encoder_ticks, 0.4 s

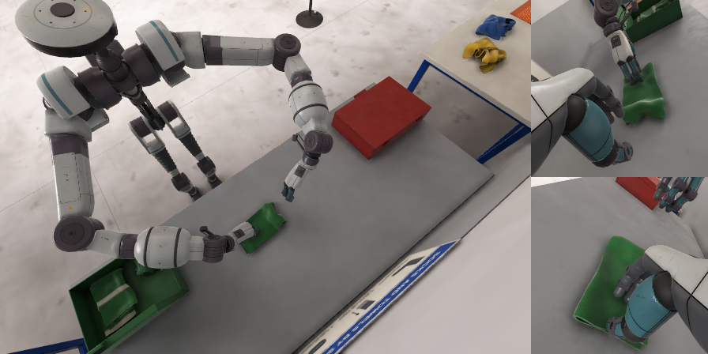R joints 95 28 -95 79 108 -46 -51, 734 42 845, 0 3 -100, 2 100 3, 37, tips 21 29 153, 30 86 155, 6 86 155. L joints 90 63 -77 90 115 -56 -57, 722 319 966, 4 -9 -100, -33 94 -10, 45, tips 22 -25 153, 30 -91 155, 6 -91 155. Torso joints 499. Base. Camera 1030 34 1988, -38 20 -90, 59 80 -7
3124,2364,964,2952,3277,1524,1472,37,21,29,153,30,86,155,6,86,155,3069,2762,1167,3073,3357,1414,1405,45,22,-25,153,30,-91,155,6,-91,155,499,0,0,2048

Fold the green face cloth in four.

3120,2368,966,2951,3278,1522,1466,24,21,34,153,30,77,155,6,79,155,3070,2761,1167,3072,3357,1414,1405,45,21,-25,153,30,-91,155,6,-91,154,499,0,0,2048
